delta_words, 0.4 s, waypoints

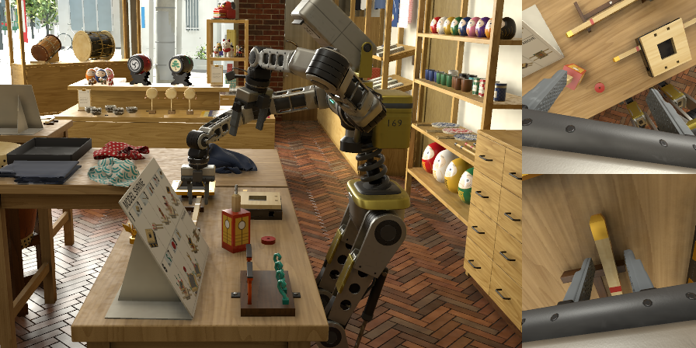R -201 607 2022, 0 100 0, 100 0 3, 42. L -35 312 1771, -20 97 16, 61 -1 79, 110. Base. Camera 640, 0 24 97, 100 -2 0

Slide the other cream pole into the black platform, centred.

R up 1 tipaway 0 close 41 B500500500
